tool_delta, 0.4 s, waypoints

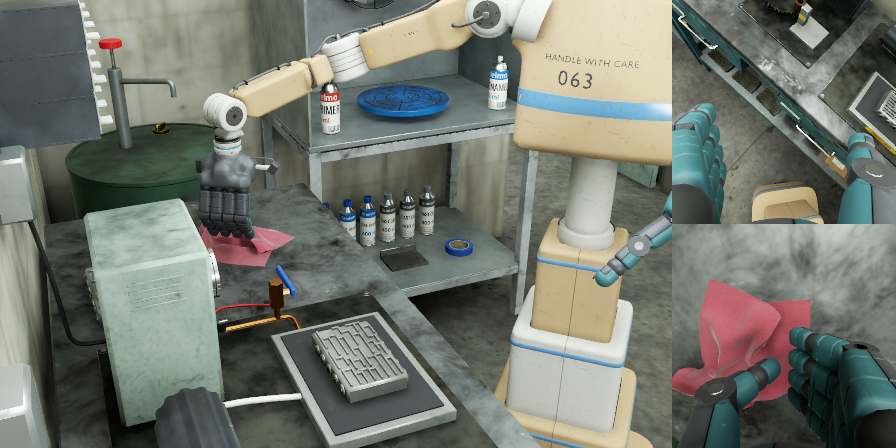R -250 754 1565, -1 100 0, -23 0 -97, 9, tips 0 -18 180, 43 17 184, 14 17 184, -14 17 184, -43 17 184. L 480 589 948, -41 82 -40, -87 -21 45, 156, tips 0 97 180, 43 -93 183, 14 -93 183, -14 -93 183, -43 -93 183. Camera 837, -1 44 90, 100 2 0

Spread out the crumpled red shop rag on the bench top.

R501503501499500501503t500497501i500501500m500501500r500501500l500501500 L500501499500500500500
